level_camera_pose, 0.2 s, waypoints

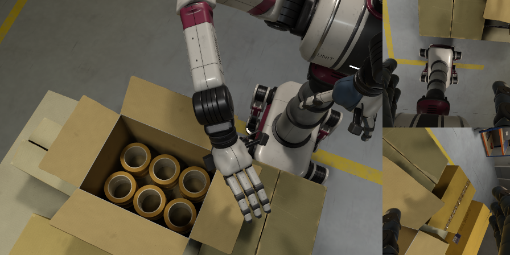R 121 763 153, 31 71 -63, 31 -71 -63, 126, tips 0 -75 145, 23 70 148, 0 70 148, -23 70 148. L 335 681 316, 0 100 0, -93 0 37, 126, tips 0 76 145, 23 -74 147, 0 -74 147, -23 -74 147. Camera 1196, 0 92 39, 100 0 0
R530691288531571437531429437126t500500500i500500500m500500500r500500500 L584670329500600500407500537126t500500500i500500500m500500500r500500500

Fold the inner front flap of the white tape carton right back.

R532683296531571437531429436126t500499500i500504499m500504499r500504499
